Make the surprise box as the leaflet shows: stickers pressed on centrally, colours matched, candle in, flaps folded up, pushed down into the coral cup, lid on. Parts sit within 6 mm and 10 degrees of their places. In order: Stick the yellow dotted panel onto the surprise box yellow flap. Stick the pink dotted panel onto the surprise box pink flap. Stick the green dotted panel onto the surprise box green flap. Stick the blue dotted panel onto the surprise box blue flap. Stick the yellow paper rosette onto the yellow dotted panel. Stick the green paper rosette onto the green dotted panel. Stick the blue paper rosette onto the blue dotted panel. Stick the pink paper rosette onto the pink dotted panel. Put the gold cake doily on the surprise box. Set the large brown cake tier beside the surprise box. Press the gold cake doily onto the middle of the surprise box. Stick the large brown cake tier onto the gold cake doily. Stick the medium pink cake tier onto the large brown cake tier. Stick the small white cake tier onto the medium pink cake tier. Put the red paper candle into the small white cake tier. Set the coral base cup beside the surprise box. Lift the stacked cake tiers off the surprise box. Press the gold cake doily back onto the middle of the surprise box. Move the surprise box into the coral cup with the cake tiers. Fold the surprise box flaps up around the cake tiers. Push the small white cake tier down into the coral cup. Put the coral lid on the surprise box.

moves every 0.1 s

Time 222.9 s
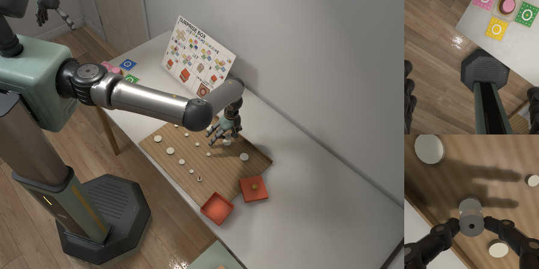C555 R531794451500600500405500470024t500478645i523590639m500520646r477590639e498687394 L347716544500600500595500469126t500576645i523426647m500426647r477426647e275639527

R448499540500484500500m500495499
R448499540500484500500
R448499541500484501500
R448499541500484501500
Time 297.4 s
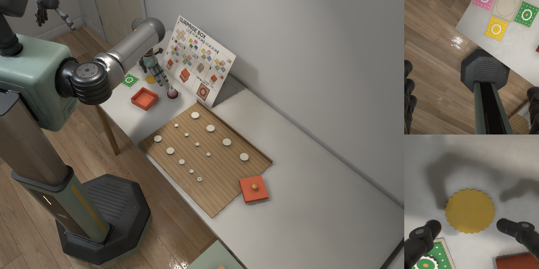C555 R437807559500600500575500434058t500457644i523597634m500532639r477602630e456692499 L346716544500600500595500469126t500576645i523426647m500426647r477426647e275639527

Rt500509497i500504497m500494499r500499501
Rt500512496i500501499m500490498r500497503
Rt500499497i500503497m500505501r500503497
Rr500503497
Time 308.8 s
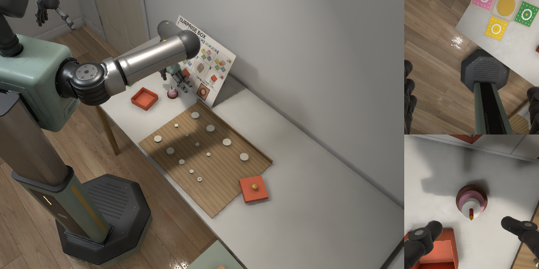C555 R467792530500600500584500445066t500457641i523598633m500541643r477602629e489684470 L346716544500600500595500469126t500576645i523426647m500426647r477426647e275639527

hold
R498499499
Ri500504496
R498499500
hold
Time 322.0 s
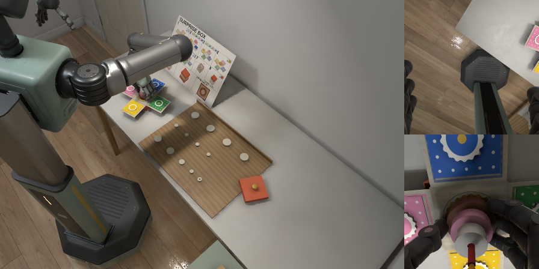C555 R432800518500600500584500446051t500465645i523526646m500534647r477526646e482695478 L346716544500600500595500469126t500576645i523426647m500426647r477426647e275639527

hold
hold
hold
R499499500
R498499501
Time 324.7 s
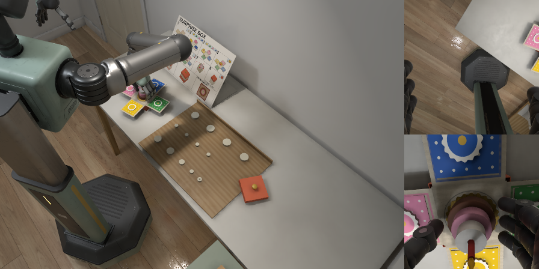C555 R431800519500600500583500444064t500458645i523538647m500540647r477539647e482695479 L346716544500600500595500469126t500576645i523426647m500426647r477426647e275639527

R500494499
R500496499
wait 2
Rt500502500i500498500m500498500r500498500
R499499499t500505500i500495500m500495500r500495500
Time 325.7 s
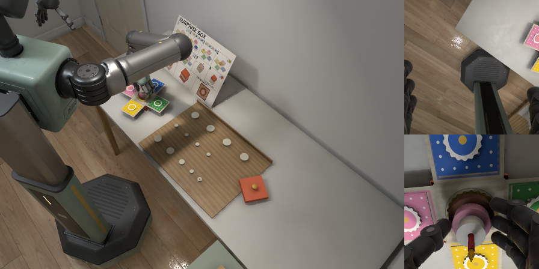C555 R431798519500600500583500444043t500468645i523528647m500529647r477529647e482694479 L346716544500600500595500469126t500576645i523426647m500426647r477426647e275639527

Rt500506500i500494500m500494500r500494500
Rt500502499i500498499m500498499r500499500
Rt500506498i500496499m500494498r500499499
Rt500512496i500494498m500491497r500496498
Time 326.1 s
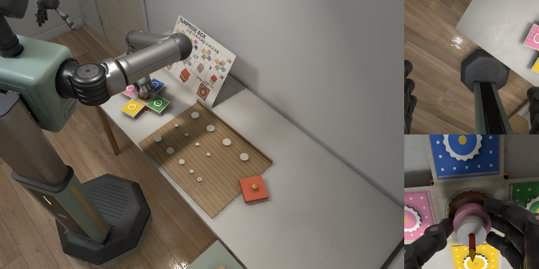C555 R431798519500600500583500444039t500471645i523523647m500529647r477523647e482694479 L346716544500600500595500469126t500576645i523426647m500426647r477426647e275639527

Rt500516495i500493498m500489497r500494498
hold
Rt500514496i500495499m500485497r500496499
Ri500494498m500484496
hold
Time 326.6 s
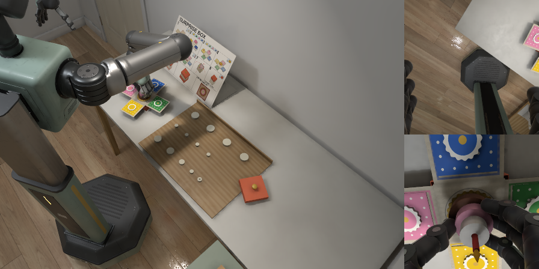C555 R431798519500600500583500444037t500474644i523519646m500530647r477519645e482694479 L346716544500600500595500469126t500576645i523426647m500426647r477426647e275639527

hold
hold
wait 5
R499498499
hold
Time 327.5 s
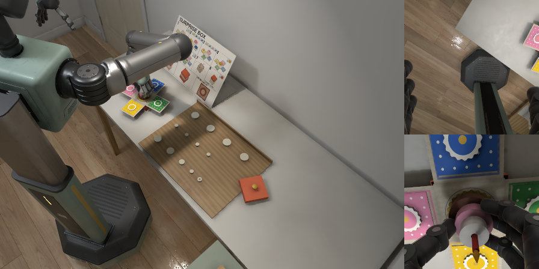C555 R431798519500600500583500444037t500474644i523519645m500530647r477518645e482694479 L346716544500600500595500469126t500576645i523426647m500426647r477426647e275639527

R499498500
R499499500
R499500500
R499501500
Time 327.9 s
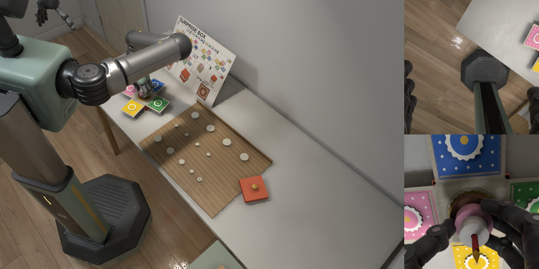C555 R430798519500600500583500444037t500474644i523519645m500530647r477518645e482694479 L346716544500600500595500469126t500576645i523426647m500426647r477426647e275639527

R499502499
R500502499
R500502499
Ri500496499m500487497
hold
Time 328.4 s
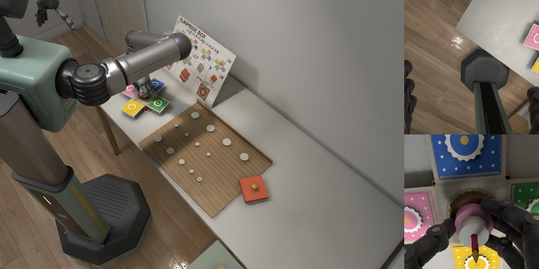C555 R430798519501600500583500444037t500474644i523519645m500529647r477518645e482694479 L346716544500600500595500469126t500576645i523426647m500426647r477426647e275639527

hold
R500500499
R500498499
Ri500495499m500484497r500497499
hold
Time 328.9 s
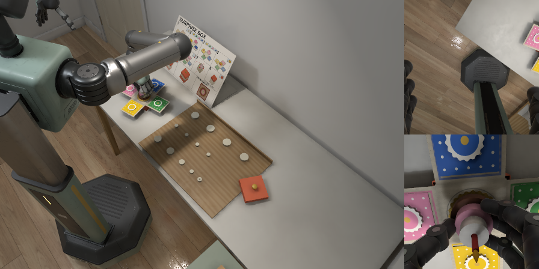C555 R430798519500600500583500444037t500474644i523519646m500530647r477518645e482694479 L346716544500600500595500469126t500576645i523426647m500426647r477426647e275639527

hold
hold
R500500499
hold
hold
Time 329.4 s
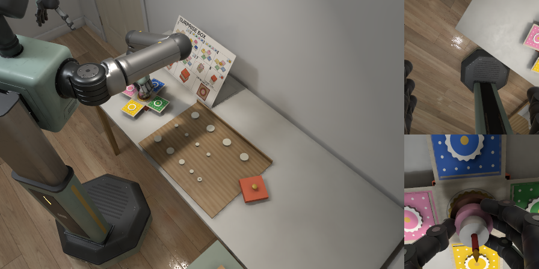C555 R430798519500600500583500444037t500474644i523519646m500529647r477518645e482694479 L346716544500600500595500469126t500576645i523426647m500426647r477426647e275639527

R500503498e498499502
R501505498
R501506498m500487497
R500507498
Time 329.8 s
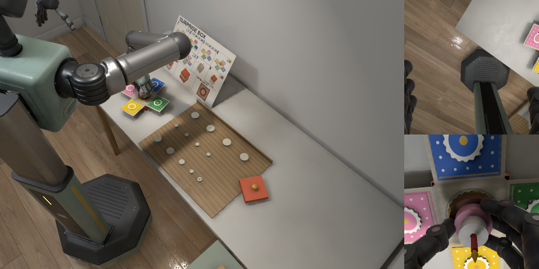C555 R430799519501600500583499444037t500474645i523518646m500529646r477518645e481693480 L346716544500600500595500469126t500576645i523426647m500426647r477426647e275639527

R500508498
R500509498
R500510498
hold
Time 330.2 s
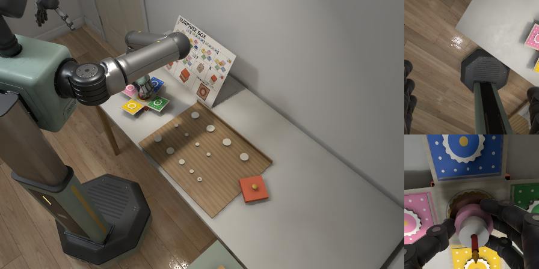C555 R430799519501600500583499444037t500474644i523518646m500530646r477518645e481694480 L346716544500600500595500469126t500576645i523426647m500426647r477426647e275639527

hold
hold
hold
hold
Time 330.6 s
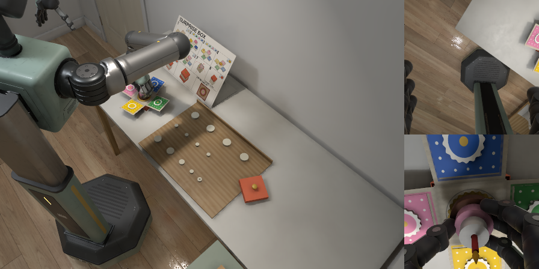C555 R430799519501600500583499444037t500475644i523518646m500530646r477518645e481694480 L346716544500600500595500469126t500576645i523426647m500426647r477426647e275639527

hold
hold
hold
hold
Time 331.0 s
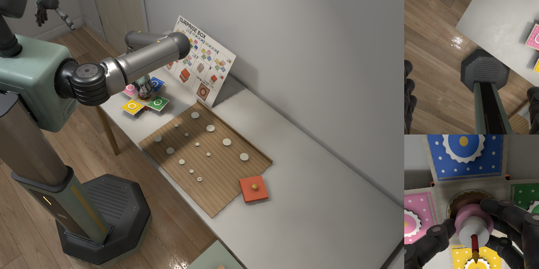C555 R430799519501600500583499444037t500475644i523518646m500530646r477518645e481694480 L346716544500600500595500469126t500576645i523426647m500426647r477426647e275639527

hold
hold
hold
hold
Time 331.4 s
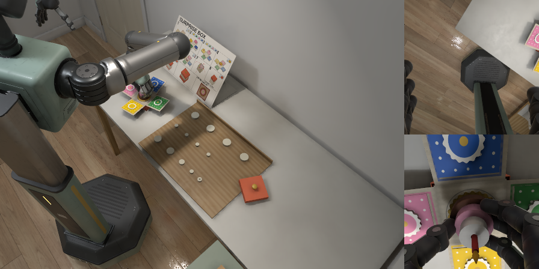C555 R430799520501600500583499444037t500475644i523518646m500530646r477518645e481694480 L346716544500600500595500469126t500576645i523426647m500426647r477426647e275639527

hold
hold
hold
hold
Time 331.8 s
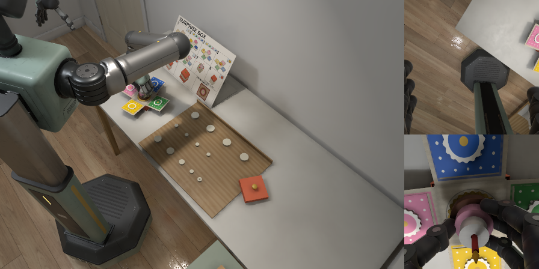C555 R430799520501600500583499444037t500475644i523518646m500530646r477518645e481694480 L346716544500600500595500469126t500576645i523426647m500426647r477426647e275639527

hold
hold
hold
hold
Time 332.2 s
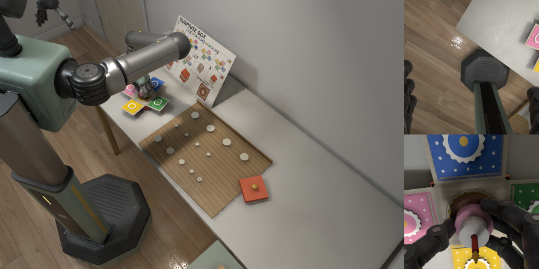C555 R430799520501600500583499444037t500475644i523518646m500530646r477518645e481694480 L346716544500600500595500469126t500576645i523426647m500426647r477426647e275639527

hold
hold
hold
hold
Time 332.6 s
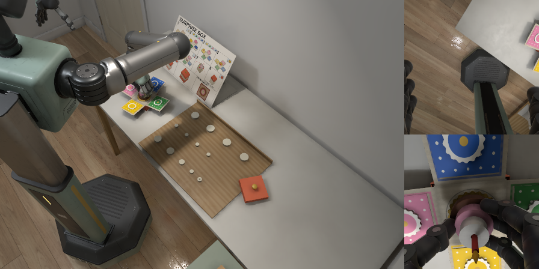C555 R430799520501600500583499444037t500475644i523518646m500530646r477518645e481694480 L346716544500600500595500469126t500576645i523426647m500426647r477426647e275639527

hold
hold
hold
hold
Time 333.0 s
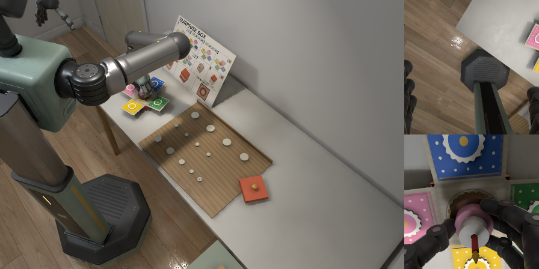C555 R430799520501600500583499444037t500475644i523518646m500530646r477518645e481694480 L346716544500600500595500469126t500576645i523426647m500426647r477426647e275639527

hold
hold
hold
hold
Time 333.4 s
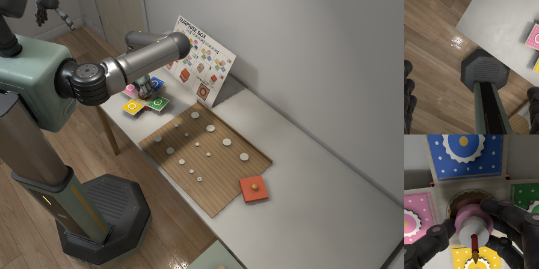C555 R430799520501600500583499444037t500475644i523518645m500530646r477518645e481694480 L346716544500600500595500469126t500576645i523426647m500426647r477426647e275639527

hold
hold
hold
R500510497
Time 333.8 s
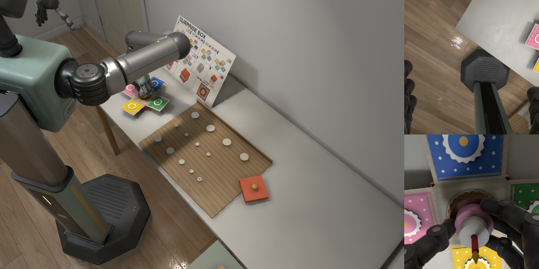C555 R430799520501600500583499444037t500475644i523518645m500530646r477518645e481694480 L346716544500600500595500469126t500576645i523426647m500426647r477426647e275639527

R500512497
R500513497
R500513497
hold
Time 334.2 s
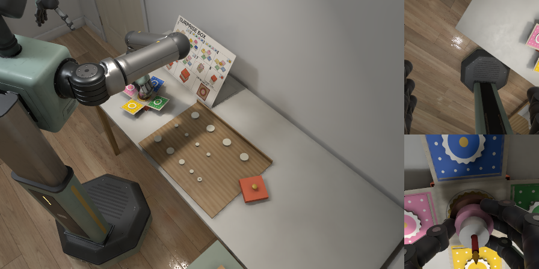C555 R430799520502600501583499444037t500475644i523518645m500530645r477518645e481694480 L346716544500600500595500469126t500576645i523426647m500426647r477426647e275639527

hold
R500513497
hold
hold
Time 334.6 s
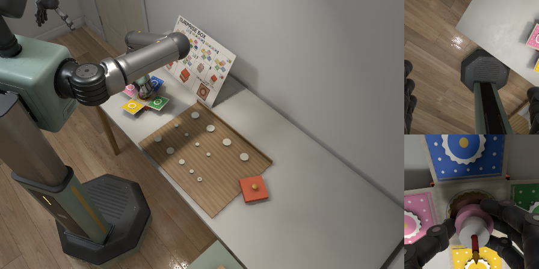C555 R430799520502600500583499444037t500475644i523518645m500530645r477518645e481694480 L346716544500600500595500469126t500576645i523426647m500426647r477426647e275639527

hold
hold
hold
hold
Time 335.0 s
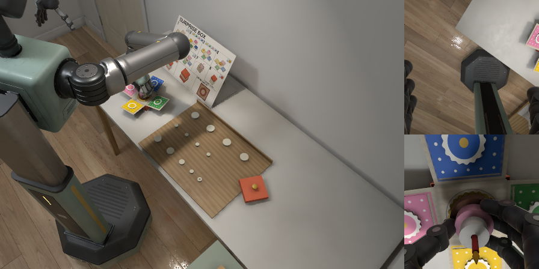C555 R430799520502600500583499444037t500475644i523518645m500530645r477518645e481694480 L346716544500600500595500469126t500576645i523426647m500426647r477426647e275639527

hold
hold
hold
hold
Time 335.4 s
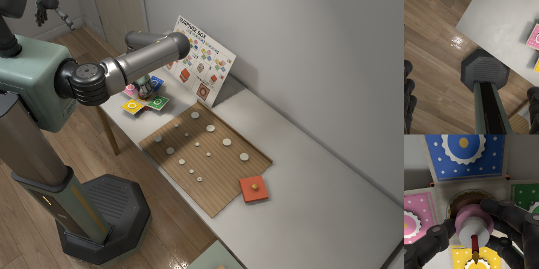C555 R430799520502600500583499444037t500475644i523518645m500530645r477518645e481694480 L346716544500600500595500469126t500576645i523426647m500426647r477426647e275639527

hold
hold
hold
hold
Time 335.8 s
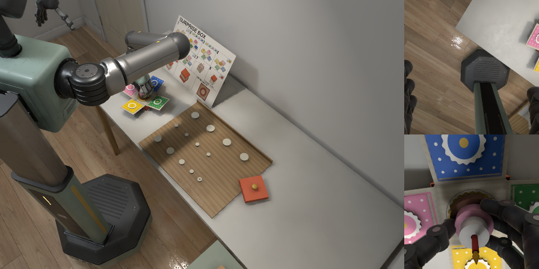C555 R430799520502600501583499444037t500475644i523518645m500530645r477518645e481694480 L346716544500600500595500469126t500576645i523426647m500426647r477426647e275639527

hold
hold
hold
hold
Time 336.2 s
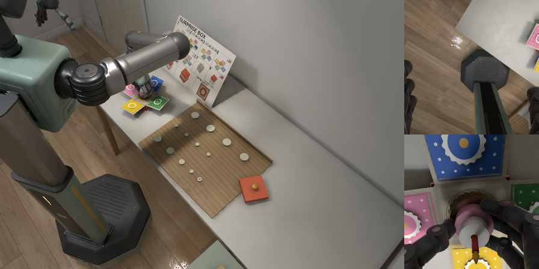C555 R430799520502600500583499444037t500475644i523518645m500530645r477518645e481694480 L346716544500600500595500469126t500576645i523426647m500426647r477426647e275639527

hold
hold
hold
hold
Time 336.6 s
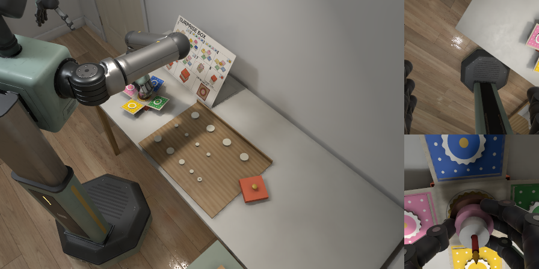C555 R430799520502600501583499444037t500475644i523518645m500530645r477518645e481694480 L346716544500600500595500469126t500576645i523426647m500426647r477426647e275639527

hold
hold
hold
hold
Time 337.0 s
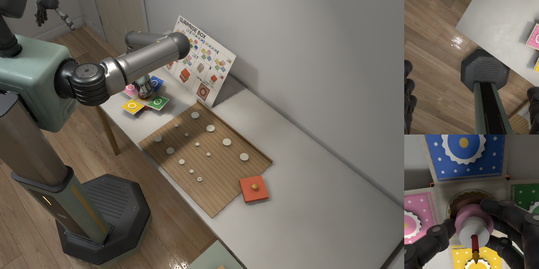C555 R430799520502600501583499444037t500475644i523518645m500530645r477518645e481694480 L346716544500600500595500469126t500576645i523426647m500426647r477426647e275639527

hold
hold
hold
hold
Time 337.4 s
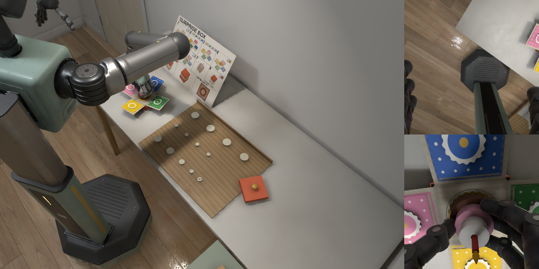C555 R430799520502600501583499444037t500475644i523518645m500530645r477518645e481694480 L346716544500600500595500469126t500576645i523426647m500426647r477426647e275639527

hold
hold
hold
hold
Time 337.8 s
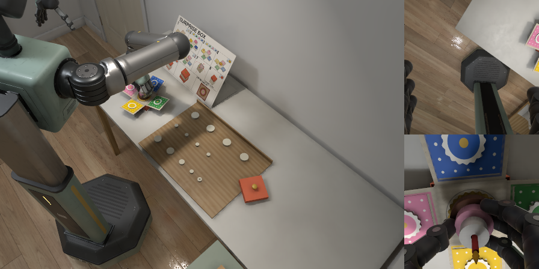C555 R430799520502600501583499444037t500475644i523518645m500530645r477518645e481694480 L346716544500600500595500469126t500576645i523426647m500426647r477426647e275639527

hold
hold
R501514496
hold
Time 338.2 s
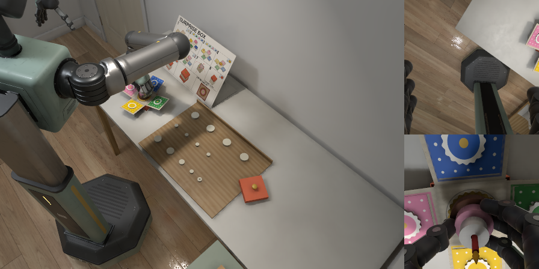C555 R430799520502600501583499444037t500475644i523518645m500530645r477518645e481694480 L346716544500600500595500469126t500576645i523426647m500426647r477426647e275639527

R501515496
hold
hold
R501515496
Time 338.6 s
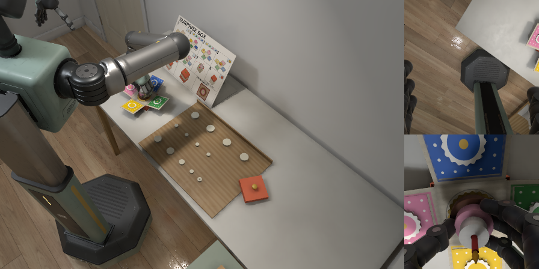C555 R430799520501600501583499444037t500475644i523518645m500529645r477517644e481694480 L346716544500600500595500469126t500576645i523426647m500426647r477426647e275639527

hold
hold
hold
hold
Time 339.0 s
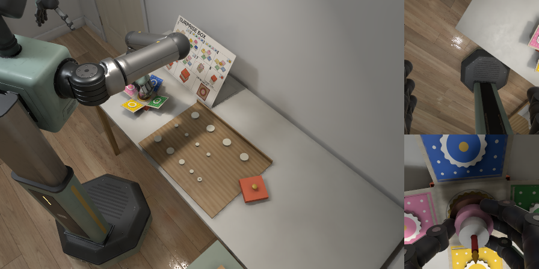C555 R430799520501600501583499444037t500475644i523518645m500529645r477517644e481694480 L346716544500600500595500469126t500576645i523426647m500426647r477426647e275639527

hold
hold
hold
hold
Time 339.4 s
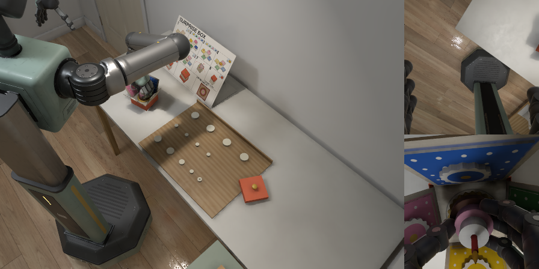C555 R430801520501600500583499444037t500474644i523518645m500529645r477518645e481695480 L346716544500600500595500469126t500576645i523426647m500426647r477426647e275639527

hold
hold
hold
hold
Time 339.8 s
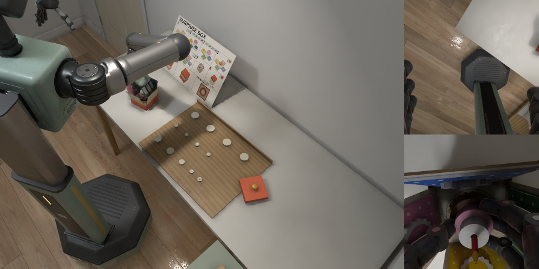C555 R430801520501600501583500444037t500474644i523518645m500529646r477518645e481695480 L346716544500600500595500469126t500576645i523426647m500426647r477426647e275639527

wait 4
Ri500496499m500488499r500498500
R501506498t500507499i500498500m500494500r500499500
R500505498t500499500i500500501m500500501r500500499
R500504498i500501500m500501500r500501500
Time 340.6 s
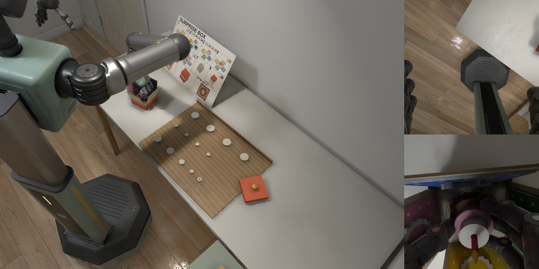C555 R430801520501600500583500444038t500474645i523519646m500530646r477518645e481695480 L346716544500600500595500469126t500576645i523426647m500426647r477426647e275639527

R500503498t500499500
Rt500499500i500502500m500501500r500502500
R500501498t500499500i500503500m500502500r500502500
Rt500494500i500508501m500506501r500508501
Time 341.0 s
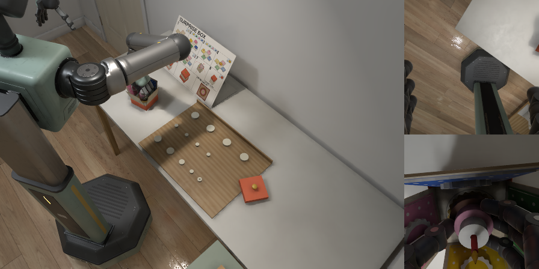C555 R430801520501600501583500444041t500472645i523519645m500531646r477519645e481695480 L346716544500600500595500469126t500576645i523426647m500426647r477426647e275639527

R500500498t500492500i500515501m500509501r500513501
R500499498t500491500i500517501m500510501
R501499498t500492500i500516501m500510500r500511501
R500497499i500505500m500509500r500504501
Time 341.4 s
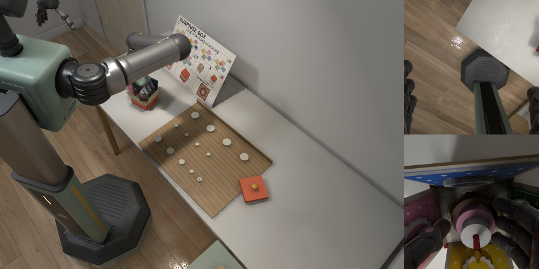C555 R431801519500600500583500444052t500466645i523535646m500536647r477531646e481695479 L346716544500600500595500469126t500576645i523426647m500426647r477426647e275639527

R500495499t500495500i500498500m500509500
R500493499
R500492499
R499491499m500503500
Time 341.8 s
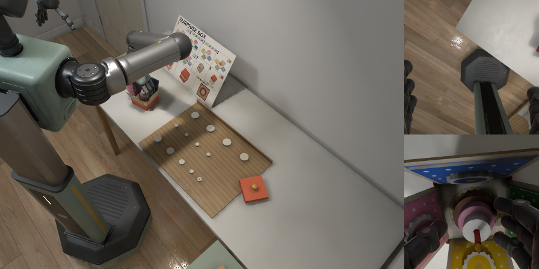C555 R431798519500600500583500444063t500462644i523534646m500543647r477533646e482693479 L346716544500600500595500469126t500576645i523426647m500426647r477426647e275639527

R500492499t500501500m500499500
R500495499t500504500m500495500
Rm500493500
Rm500493500
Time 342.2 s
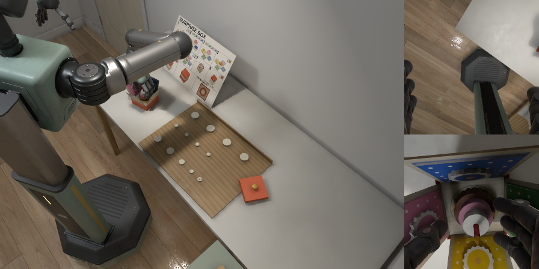C555 R431796519500600500583500444061t500463645i523533646m500541647r477533646e482692479 L346716544500600500595500469126t500576645i523426647m500426647r477426647e275639527

Rm500495500
R500498499i500499500m500499500r500498500
R501494498t500504500i500495500m500497500r500495500
R502489497t500508500i500492500m500494500r500492500
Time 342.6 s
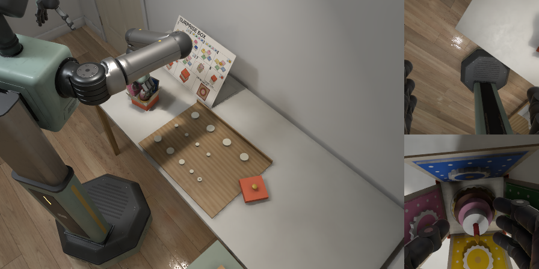C555 R431795519500600500583500444053t500465645i523532646m500536647r477531647e482692479 L346716544500600500595500469126t500576645i523426647m500426647r477426647e275639527

R502488496t500511500i500489500m500490500r500489500
R502490497t500511500i500488500m500489500r500488500
R501494498t500511500i500489500m500488500r500488500
R501497499t500511500i500489500m500488500r500490500
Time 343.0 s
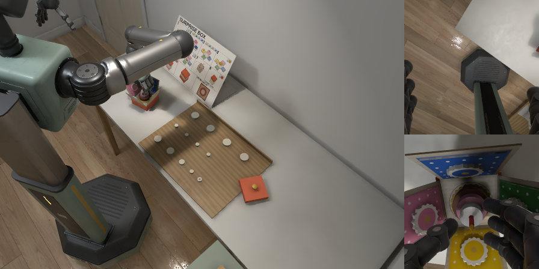C555 R432791518500600500583500444031t500476645i523520646m500525647r477519647e484690477 L346716544500600500595500469126t500576645i523426647m500426647r477426647e275639527

Rt500510500i500495500m500488500r500495500
Rt500504500i500495500m500495500r500496500
Rt500504500m500495500
Rm500499500
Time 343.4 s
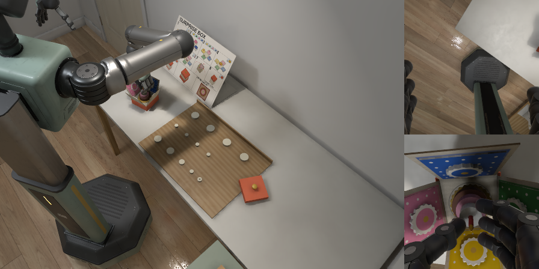C555 R432791518500600500583500444014t500484645i523513647m500516647r477513647e484689477 L346716544500600500595500469126t500576645i523426647m500426647r477426647e275639527

Rt500502499m500498499r500498499
Rt500501500m500498500r500499500
Rt500502500i500499500m500498500r500499500
Rt500500501i500501500m500499500r500501500
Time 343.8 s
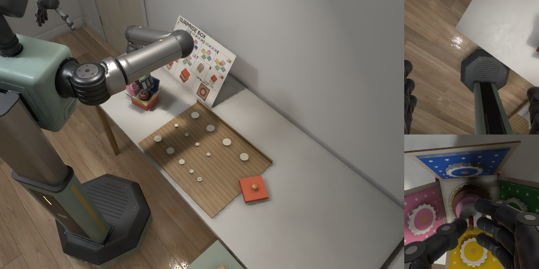C555 R432791518500600500583500444009t500486644i523512646m500513647r477512646e484689477 L346716544500600500595500469126t500576645i523426647m500426647r477426647e275639527

Ri500501500m500499500
hold
R499500499
R499502499
